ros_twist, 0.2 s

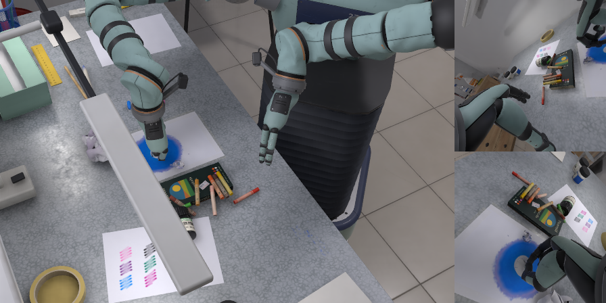R 491 -310 24, -43 -25 -87, 75 44 -50, 0, tips 15 36 91, 16 45 91, 5 38 53. L 458 -75 86, 0 0 -100, -100 0 0, 81, tips 13 10 103, 18 -89 104, 3 -89 105. Camera 1223 18 963, -62 -15 -77, -28 96 4

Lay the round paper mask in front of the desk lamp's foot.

right_twist: {linear: {x: 0.022, y: 0.013, z: 0.021}, angular: {x: 0.00, y: 0.00, z: 0.00}}
right_gripper: {position: 0.000}
right_thumb: {thumb_x: 0.000, thumb_y: 0.000, thumb_z: 0.000}
right_index: {index_x: 0.000, index_y: 0.000, index_z: 0.000}
right_middle: {middle_x: 0.000, middle_y: 0.000, middle_z: 0.000}
left_twist: {linear: {x: 0.000, y: 0.000, z: 0.000}, angular: {x: 0.00, y: 0.00, z: 0.00}}
left_gripper: {position: 0.081}
left_thumb: {thumb_x: 0.000, thumb_y: 0.000, thumb_z: 0.000}
left_index: {index_x: 0.000, index_y: 0.000, index_z: 0.000}
left_middle: {middle_x: 0.000, middle_y: 0.000, middle_z: 0.000}
